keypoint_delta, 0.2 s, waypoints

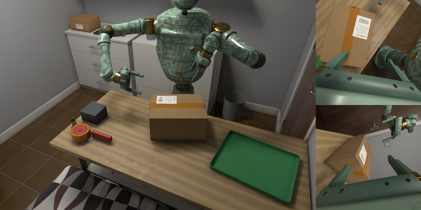R -117 691 1137, 94 17 -29, 16 -99 -5, 110. L 181 617 1112, -42 91 2, 3 0 100, 110. Base. Camera 919, -1 60 80, 100 2 0

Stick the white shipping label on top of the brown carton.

done
